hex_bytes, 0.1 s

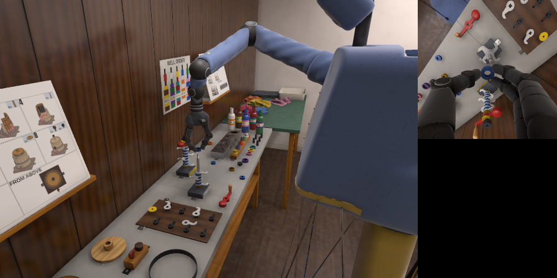R -59 493 1174, 0 100 0, -94 0 -33, 20, tips 0 -24 176, 15 18 178, -15 18 178. Base. Camera 736, 0 36 93, 100 1 0

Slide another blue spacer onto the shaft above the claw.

83081580E800800800F69800800800800800800800800800800800800
